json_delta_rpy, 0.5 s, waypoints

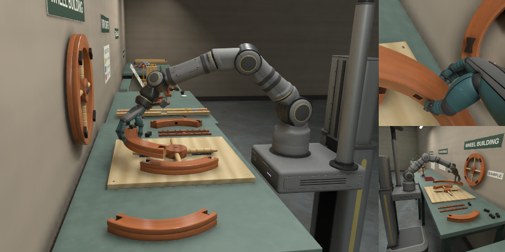R 639 3 115, 0 1 -100, 94 34 0, 39, tips 13 12 105, 18 63 105, 4 63 105. Base. Camera 600 1163 463, -13 -96 -26, -99 13 1

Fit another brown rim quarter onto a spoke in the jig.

{"arm": {"position": {"x": 29.7, "y": -97.7, "z": -52.9}, "rotation": {"roll": -0.3, "pitch": -0.2, "yaw": -27.3}, "grip": 0.29, "thumb": {"thumb_x": 2.0, "thumb_y": 30.0, "thumb_z": -8.0}, "index": {"index_x": -0.6, "index_y": -19.2, "index_z": -5.1}, "middle": {"middle_x": 0.3, "middle_y": -11.1, "middle_z": -3.0}}, "base": {"forward": 0.1, "left": 0.1, "turn_left": 0.0}}
